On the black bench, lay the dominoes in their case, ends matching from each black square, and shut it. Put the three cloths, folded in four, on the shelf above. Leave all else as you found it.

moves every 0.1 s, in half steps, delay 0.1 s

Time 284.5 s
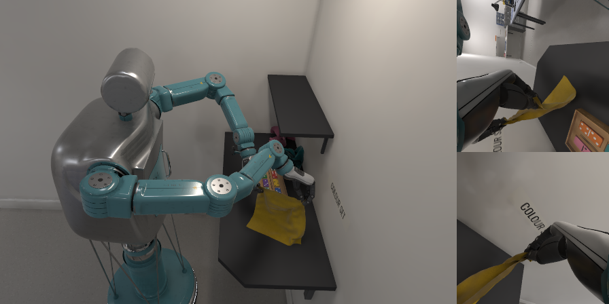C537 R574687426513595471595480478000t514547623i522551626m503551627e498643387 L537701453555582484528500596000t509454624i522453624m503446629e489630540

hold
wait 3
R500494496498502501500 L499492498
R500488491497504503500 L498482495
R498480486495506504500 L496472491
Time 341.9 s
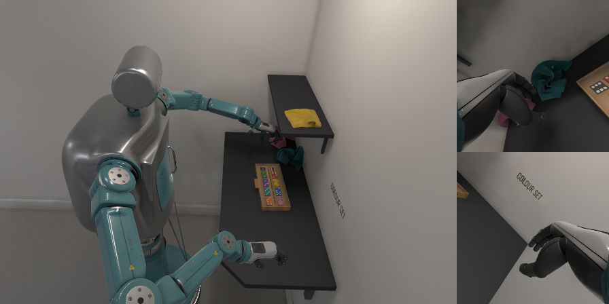C537 R541708377533594505593466514042t515518624i521575625m504575625e457650315 L562716553518598504403518481046t515484624i521422625m504423625e460663566

L485500476 B507512500
L485500476 B507511500
L486500478 B506510500
L490500483 B506508500
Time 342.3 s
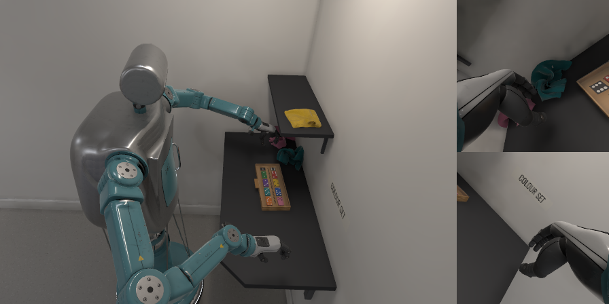C537 R545708382533594505593466514042t515518624i521575625m504575625e461650321 L562716553517598504403518481046t515484624i521422625m504423625e462663572

L490500487 B504506500
L493500490 B503504500
hold
hold
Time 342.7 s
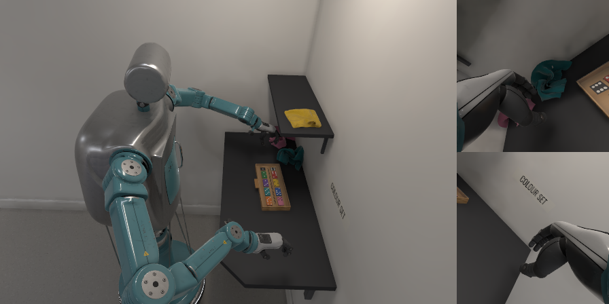C537 R546708384533594505593466514042t515518624i521575625m504575625e463650323 L562716553517598504403518481046t515484624i521422625m504423625e463663575

hold
hold
hold
L510502498501504502500t500497500i500503500m500503500
L520504495499508503500t500491500i500509500m500508500
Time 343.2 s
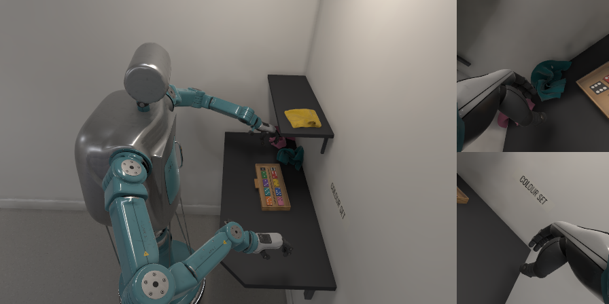C537 R546708384533594505593466514042t515518624i521575625m504575625e463650323 L562716552517598504403518481046t515484624i521422625m504423625e463663575

L533508492498512505500t500488500i500512500m500511500
L541508488499514507500t501490499i500506499m500502500
L546508486501516506500t500501500i500501500m500501500
L546510486501518506500t500498500i500502500m500503500
